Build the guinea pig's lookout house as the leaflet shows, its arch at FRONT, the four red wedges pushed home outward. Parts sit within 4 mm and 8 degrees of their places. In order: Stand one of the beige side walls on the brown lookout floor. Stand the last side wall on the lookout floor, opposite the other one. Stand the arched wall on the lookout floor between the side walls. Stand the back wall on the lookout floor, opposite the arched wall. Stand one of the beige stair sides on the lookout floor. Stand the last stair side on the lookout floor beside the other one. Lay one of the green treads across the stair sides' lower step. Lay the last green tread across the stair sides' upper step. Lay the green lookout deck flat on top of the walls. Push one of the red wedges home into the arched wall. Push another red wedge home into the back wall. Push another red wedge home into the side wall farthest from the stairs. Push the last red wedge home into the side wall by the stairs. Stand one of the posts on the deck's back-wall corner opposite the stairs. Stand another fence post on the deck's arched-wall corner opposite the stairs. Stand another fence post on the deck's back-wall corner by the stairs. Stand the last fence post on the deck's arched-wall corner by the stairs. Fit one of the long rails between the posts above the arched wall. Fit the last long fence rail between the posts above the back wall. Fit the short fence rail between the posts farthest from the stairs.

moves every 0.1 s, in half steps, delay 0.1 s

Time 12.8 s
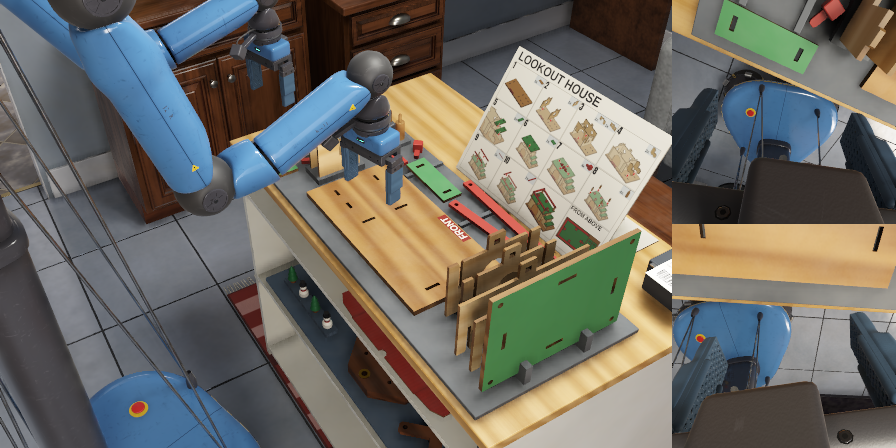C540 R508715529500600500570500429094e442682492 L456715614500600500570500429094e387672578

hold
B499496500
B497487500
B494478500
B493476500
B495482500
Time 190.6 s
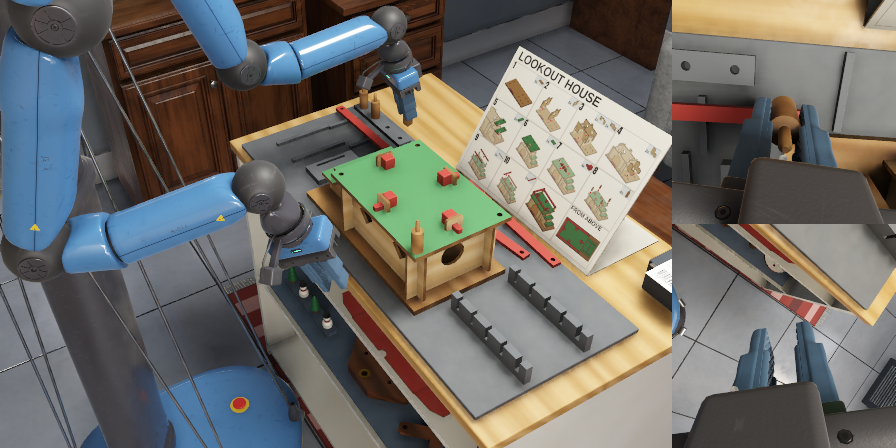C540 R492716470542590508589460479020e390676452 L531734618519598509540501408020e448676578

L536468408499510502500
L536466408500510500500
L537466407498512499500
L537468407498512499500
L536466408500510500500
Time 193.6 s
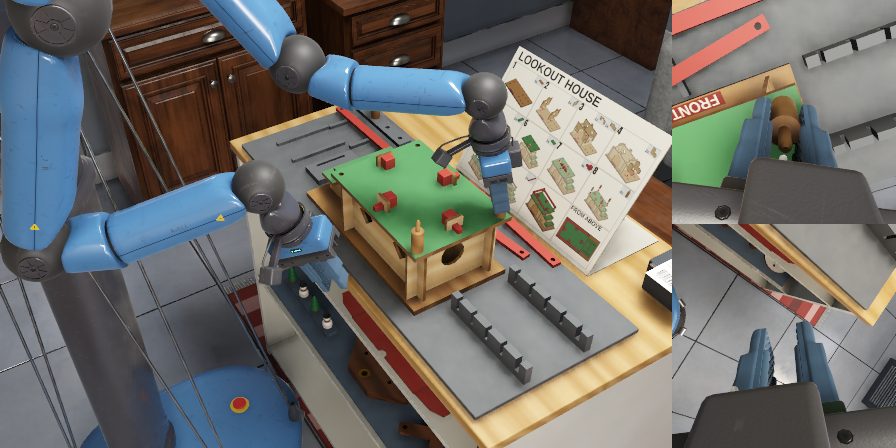C540 R492716470542590508589460479020e390676452 L565722522521598500500500400020e477660547

L500500500500500500511
hold
hold
hold
L500500500
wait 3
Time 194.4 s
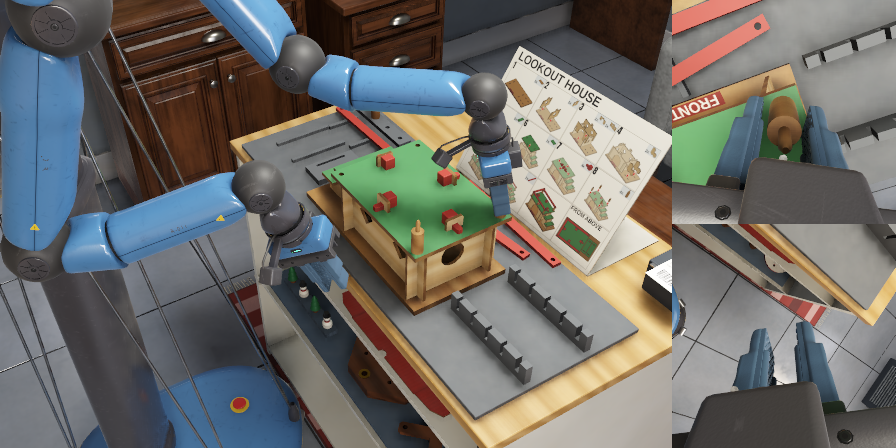C540 R492716470542590508589460479020e390676452 L565722522521598500500500400031e477660547

L500482500
L500462500
L500438500
L499420502500500500503
L497408508500498500500
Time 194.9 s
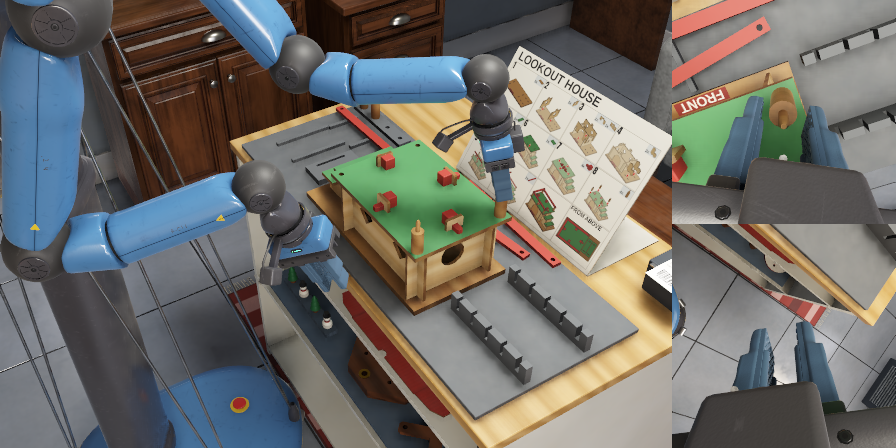C540 R492716470542590508589460479020e390676452 L565714522521598500500500400031e477660547

L492412519499496502506
L479454551499494502500
L468500585502492501500
L464526599502490501500
L463532600500488500500
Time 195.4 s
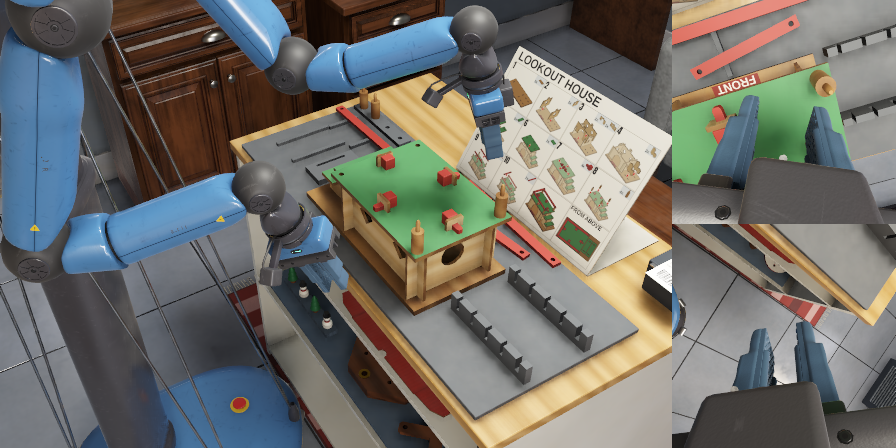C540 R492716470542590508589460479020e390676452 L561698533521598501504500400037e475663552

L461532599500488500500
L460532597500490500503
L461532595502490501500
L463532596502488501500
L465530597500490500500
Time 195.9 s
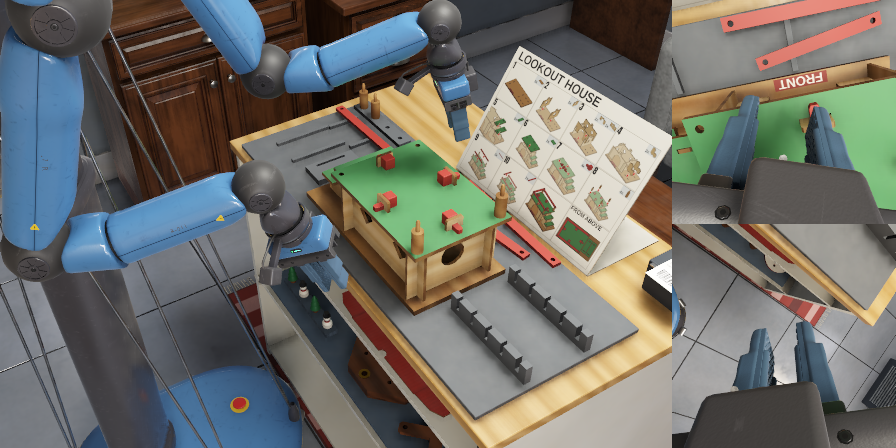C540 R492716470542590508589460479020e390676452 L549708563521598503516500401038e462672563

L464532599500490500500
L462532598502488501500
L462530598502488501500
L462530598500490500500
L463530596500490500500
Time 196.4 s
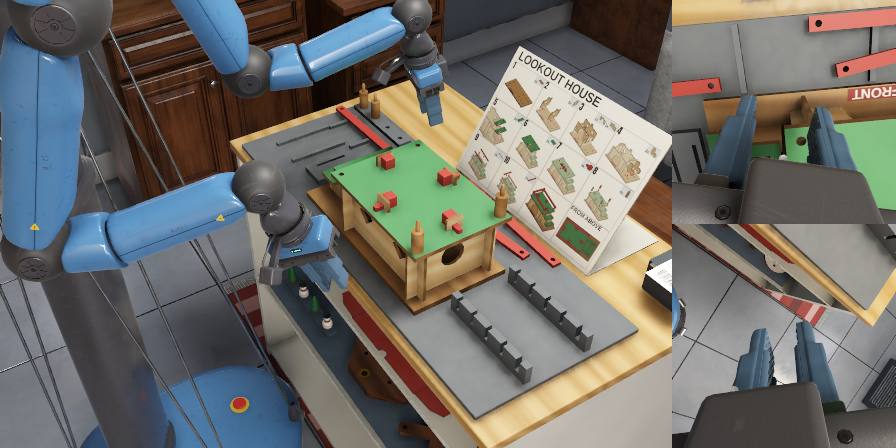C540 R492716470542590508589460479020e390676452 L540716588520598505525500403040e452676571

L463530596503488499500
L463532596503488499500
L463532596500490500500
L462530598500490500500
L462530598502490501500
